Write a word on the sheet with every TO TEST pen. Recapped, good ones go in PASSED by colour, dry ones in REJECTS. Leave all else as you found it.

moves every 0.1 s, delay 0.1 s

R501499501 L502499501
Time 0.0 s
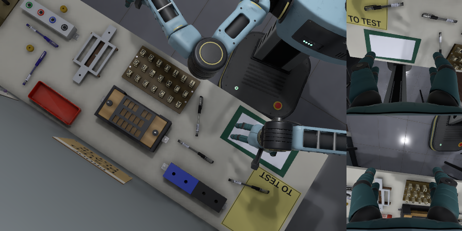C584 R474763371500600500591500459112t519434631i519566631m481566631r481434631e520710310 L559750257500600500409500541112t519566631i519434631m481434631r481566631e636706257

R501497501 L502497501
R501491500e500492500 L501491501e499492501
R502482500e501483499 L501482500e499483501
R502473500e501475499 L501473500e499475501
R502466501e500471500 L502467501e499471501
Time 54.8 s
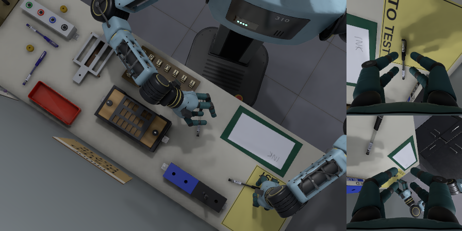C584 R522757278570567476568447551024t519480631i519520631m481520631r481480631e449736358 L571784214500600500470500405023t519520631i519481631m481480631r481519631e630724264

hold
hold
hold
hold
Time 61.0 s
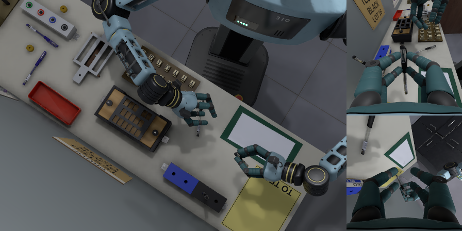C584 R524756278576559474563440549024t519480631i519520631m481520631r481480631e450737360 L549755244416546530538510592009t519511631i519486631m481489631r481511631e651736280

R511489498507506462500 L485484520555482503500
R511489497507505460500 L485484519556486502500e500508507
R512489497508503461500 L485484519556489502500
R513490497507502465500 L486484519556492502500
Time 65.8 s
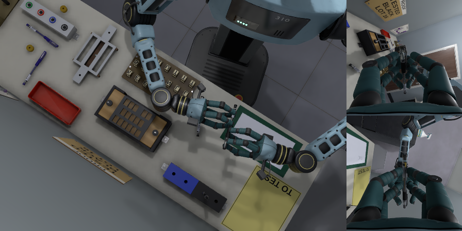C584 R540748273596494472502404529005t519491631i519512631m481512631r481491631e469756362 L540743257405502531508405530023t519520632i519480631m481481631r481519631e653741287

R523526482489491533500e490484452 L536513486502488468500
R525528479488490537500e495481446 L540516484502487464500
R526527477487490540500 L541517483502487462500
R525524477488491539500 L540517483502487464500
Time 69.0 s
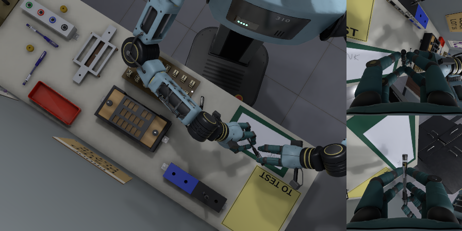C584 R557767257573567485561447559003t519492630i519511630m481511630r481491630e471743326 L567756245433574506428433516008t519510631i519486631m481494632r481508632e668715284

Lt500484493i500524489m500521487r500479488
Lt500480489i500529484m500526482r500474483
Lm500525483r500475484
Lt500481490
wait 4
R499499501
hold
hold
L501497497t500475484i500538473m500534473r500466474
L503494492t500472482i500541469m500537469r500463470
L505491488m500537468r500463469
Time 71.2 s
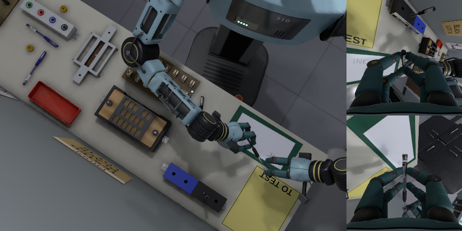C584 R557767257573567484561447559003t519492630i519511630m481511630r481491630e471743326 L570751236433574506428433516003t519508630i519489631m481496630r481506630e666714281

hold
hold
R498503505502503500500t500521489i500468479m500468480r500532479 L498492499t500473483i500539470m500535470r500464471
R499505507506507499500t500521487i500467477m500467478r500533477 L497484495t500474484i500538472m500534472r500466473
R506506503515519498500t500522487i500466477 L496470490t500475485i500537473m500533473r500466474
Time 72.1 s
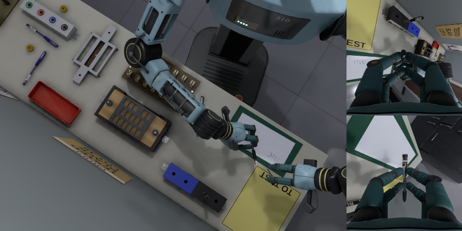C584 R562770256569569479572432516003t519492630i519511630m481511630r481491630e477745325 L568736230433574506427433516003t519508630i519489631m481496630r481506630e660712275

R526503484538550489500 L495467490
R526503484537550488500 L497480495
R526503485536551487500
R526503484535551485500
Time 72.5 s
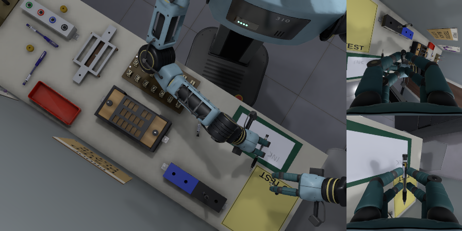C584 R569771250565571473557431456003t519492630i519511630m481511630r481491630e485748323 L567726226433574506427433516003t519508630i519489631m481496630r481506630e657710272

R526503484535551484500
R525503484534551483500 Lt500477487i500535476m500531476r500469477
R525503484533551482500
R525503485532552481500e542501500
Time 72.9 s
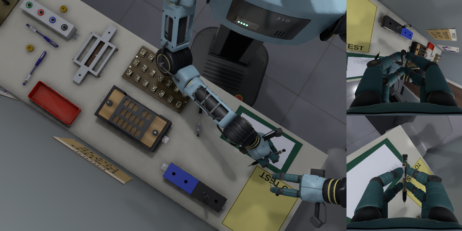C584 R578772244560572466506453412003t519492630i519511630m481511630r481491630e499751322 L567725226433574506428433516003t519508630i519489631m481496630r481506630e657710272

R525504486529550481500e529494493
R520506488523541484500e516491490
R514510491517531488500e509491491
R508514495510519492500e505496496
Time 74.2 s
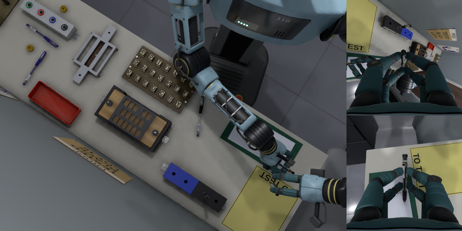C584 R588780237552573456435500424003t519492630i519511630m481511630r481491630e511749320 L567725226433574506428433516003t519508630i519489631m481496630r481506630e657710272

R499502501
R500502501
R500502501t500521488r500533476
R500502501
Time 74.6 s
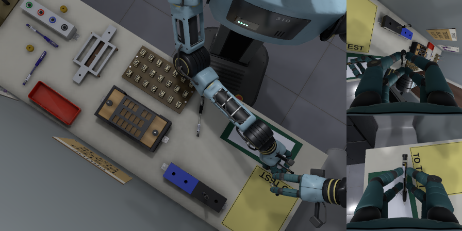C584 R588781237552573456435500424003t519492630i519511630m481511630r481491630e511749320 L567725226433574506428433516003t519508630i519489631m481496630r481506630e657710272

R499502502
R499502502
R499503502e498497497
R499499501e501499499
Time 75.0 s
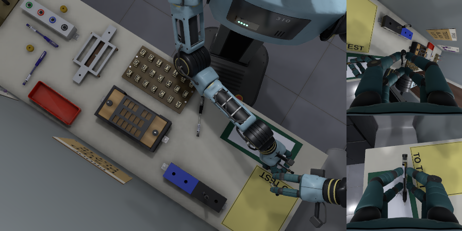C584 R588781237552573456436500424003t519492630i519511630m481511630r481492630e511750320 L567725226433574506428433516003t519508630i519489631m481496630r481506630e657710272

hold
hold
hold
hold
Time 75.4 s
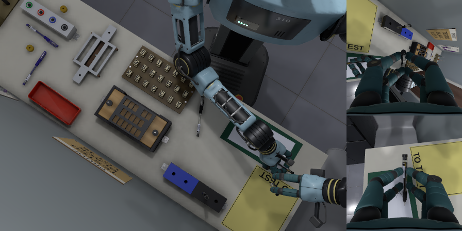C584 R588781237552573456435500424003t519492630i519511630m481511630r481492630e511749320 L567725226433574506428433516003t519508630i519489631m481496630r481506630e657710272

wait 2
R500500502500501501500e497497496
R501500504e495497496
R502500507e494497497
R503500509e496500500
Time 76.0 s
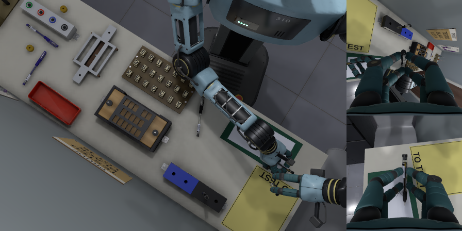C584 R588781237551574456435500424003t519492630i519511630m481511630r481492630e510749320 L567725226433574506428433516003t519508630i519489631m481496630r481506630e657710272

R504499510e498501501
R505499510
R505499510
R503497507
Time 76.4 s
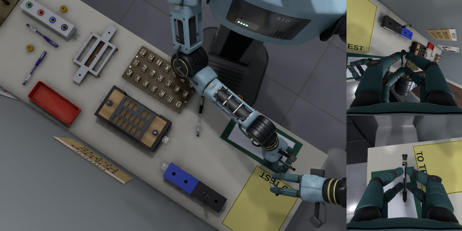C584 R590781240551574456435500424003t519492630i519511630m481511630r481492630e509749320 L567725226433574506428433516003t519508630i519489631m481496630r481506630e657710272

R501495504
R496495503
R493497503i500466476m500466477r500533477
R493501503
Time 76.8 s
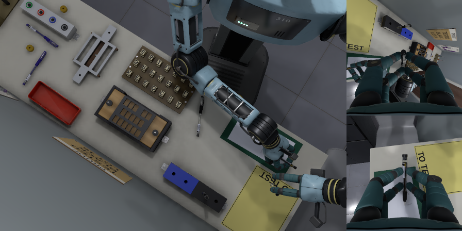C584 R590780241551574456435500424003t519492630i519511630m481511630r481492630e509750320 L567725226433574506428433516003t519508630i519489631m481496630r481506630e657710272

R495504502
R496503499
R495501495
R494500493
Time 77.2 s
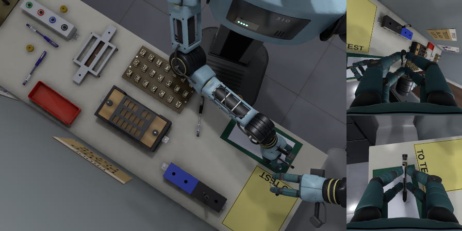C584 R588781241551574456435500424003t519492630i519511630m481511630r481491630e508751321 L567725226433574506428433516003t519508630i519489631m481496630r481506630e657710272

R494499492
R494499492
R494499493
R496500498
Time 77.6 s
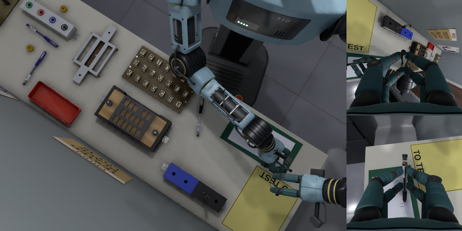C584 R586781238551574456435500424003t519492630i519511630m481511630r481491630e508749320 L567725226433574506428433516003t519508630i519489631m481496630r481506630e657710272

R498499504 Lt500478487i500536475
R499499509
R500500511
R500500512
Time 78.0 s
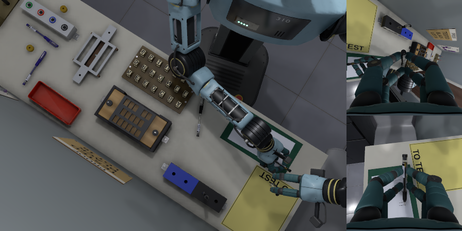C584 R586781239551574456435500424003t519492630i519511630m481511630r481492630e507750321 L567725226433574506428433516003t519508630i519489631m481496630r481506630e657710272

R501500512
R501500512
R501499511
R498499505
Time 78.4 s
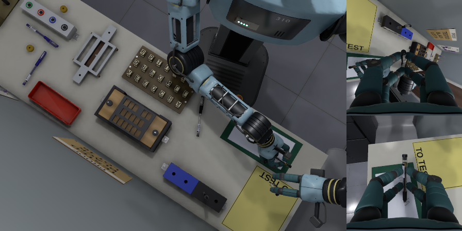C584 R586781242551574456435500424003t519492630i519511630m481511630r481492630e506751322 L567725226433574506428433516003t519508630i519489631m481496630r481506630e657710272

R496499498
R494500493
R493500491
R493499491
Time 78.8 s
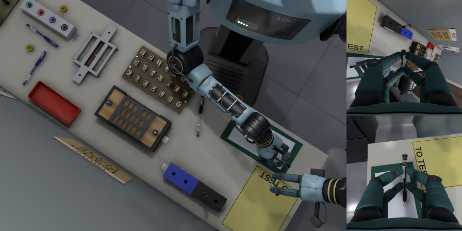C584 R585781242551574456435500424003t519492630i519511630m481511630r481491630e506752322 L567725226433574506428433516003t519508630i519489631m481496630r481506630e657710272

R493499492
R495497494
R497495498
R497495503
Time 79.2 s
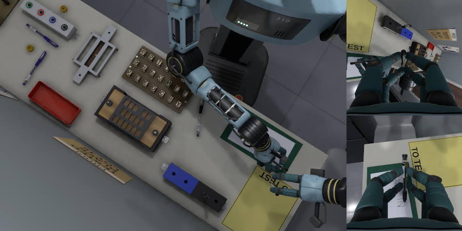C584 R583781239551574456435500424003t519492630i519511630m481511630r481492630e505751321 L567725226433574506428433516003t519508630i519489631m481496630r481506630e657710272

R495497507
R495500507
R496503505
R500503505
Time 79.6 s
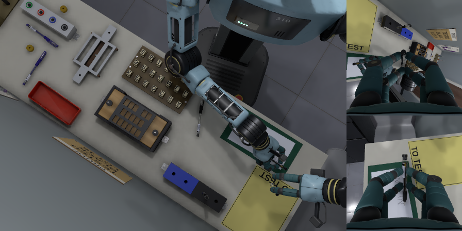C584 R582780240551574456435500424003t519492630i519511630m481511630r481492630e504751322 L567725226433574506428433516003t519508630i519489631m481496630r481506630e657710272

R503502507
R504501509
R505500510
R505499510e499501502
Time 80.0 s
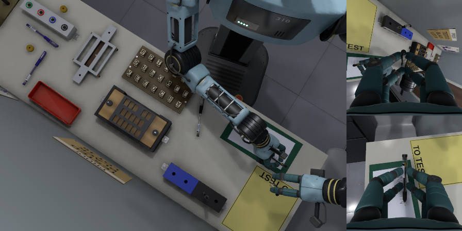C584 R583781242551574456435500424003t519492630i519511630m481511630r481492630e504752323 L567725226433574506428433516003t519508630i519489631m481496630r481506630e657710272

R505499510e499501501
R503497507
R500495504t500520489m500466476
R495495499
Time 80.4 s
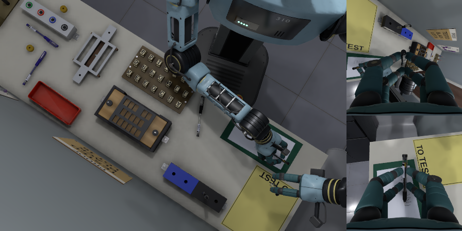C584 R585781245551574456435500424003t519492630i519511630m481511630r481492630e504753324 L567725226433574506428433516003t519508630i519489631m481496630r481506630e657710272

R490496496
R486498493
R485500493
R489502495
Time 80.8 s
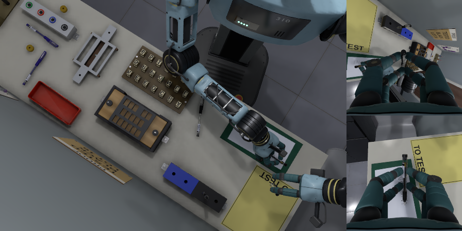C584 R582780243551574456435500424003t519492630i519511630m481511630r481491630e502752323 L567725226433574506428433516003t519508630i519489631m481496630r481506630e657710272

R495504498
R502503500
R508502501
R511500501
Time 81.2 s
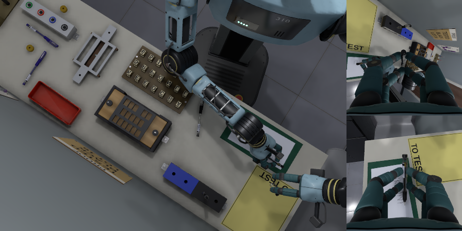C584 R580781242551574456435500424003t519492630i519511630m481511630r481491630e501752323 L567725226433574506428433516003t519508630i519489631m481496630r481506630e657710272

R511500502
R507499504
R502499507
R498499510
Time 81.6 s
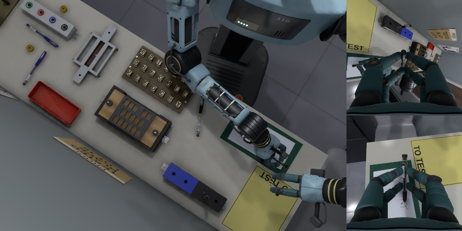C584 R583781242551574456435500424003t519492630i519511630m481511630r481492630e504752322 L567725226433574506428433516003t519508630i519489631m481496630r481506630e657710272

R496500511
R496500511
R496499510
R497496507
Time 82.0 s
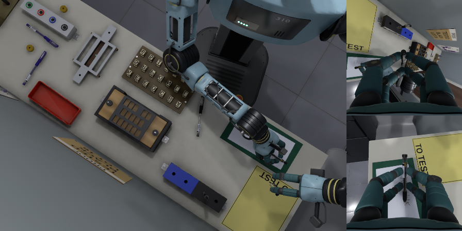C584 R583781245551574456435500424003t519492630i519511630m481511630r481492630e503753324 L567725226433574506428433516003t519508630i519489631m481496630r481506630e657710272

R498493505
R498493502
hold
hold
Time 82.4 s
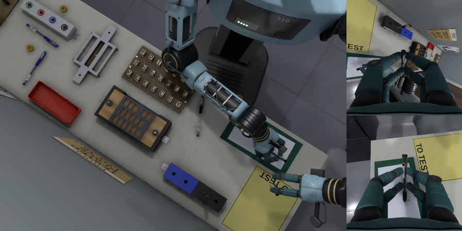C584 R582780246551574456435500424003t519492630i519511630m481511630r481491630e502754325 L567725226433574506428433516003t519508630i519489631m481496630r481506630e657710272

hold
hold
R499491502499499500500 Lt500478488i499536474
R498485502497495501500
R493482504491484506500
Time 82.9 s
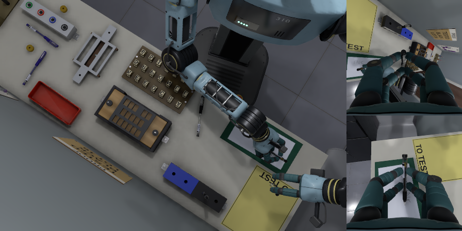C584 R582778246551573456435499424003t519492630i519511630m481511630r481491630e501754325 L567725226433574506428433516003t519508630i519489631m481496630r481506630e657710272

R488485507484472512500e474486488
R483489509477462516500
R480492510473456518500
R479495510470452518500
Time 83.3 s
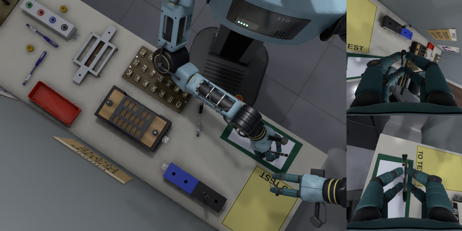C584 R578774248555573459463477410003t519492630i519511630m481511630r481491630e494750322 L567725226433574506428433516003t519508631i519489631m481496630r481506630e657710272

R478495510469451518500
R478495510468450517500
R478495511467450516500
R478495511466450514500
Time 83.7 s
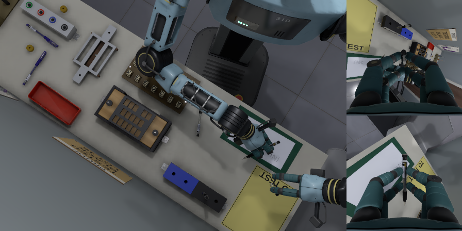C584 R572772252561572466522444420003t519492630i519511630m481511630r481491630e482744320 L567725226433574506428433516003t519508631i519489631m481496630r481506630e657710272

R478495511465451513500 L500501502
R478495510464452512500 L501509505
R479495510464452511500 L503521509
R479496510463452510500 L506540515
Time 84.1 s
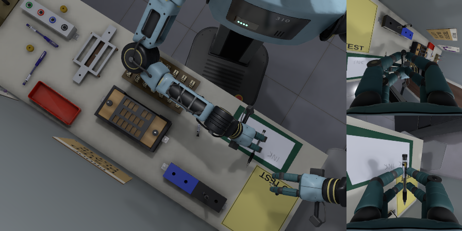C584 R565771255567570473564428472003t519492630i519511630m481511630r481491630e472738321 L567727227433574506428433516003t519508631i519489631m481496630r481506630e657710272

R479495510463453509500 L508555520
R481496510464456507500 L508557523
R483495508468462506500 L505550523
R490494502477473504500 L500536522
